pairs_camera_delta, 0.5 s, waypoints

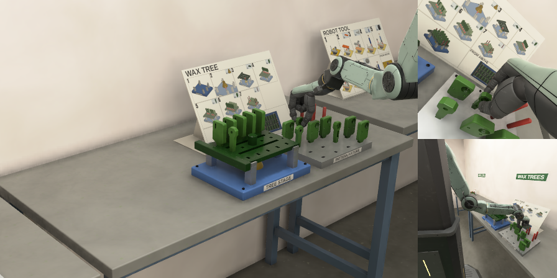R 311 -66 2280, -10 88 46, -64 -41 65, 9, tips 19 36 149, 21 76 150, 8 52 89, -14 48 80. Base. Camera 863, 2 -92 -38

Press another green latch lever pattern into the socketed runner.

position x=+0 y=+0 z=+0 rotation rx=+0.1 ry=+0.0 rz=-0.1 grip=-9 thumb thumb_x=+1 thumb_y=+5 thumb_z=+0 index index_x=+1 index_y=-7 index_z=+0 middle middle_x=+0 middle_y=+0 middle_z=+0 ring ring_x=+0 ring_y=+0 ring_z=+0 | base forward=+1 left=+0 turn_left=+0.0
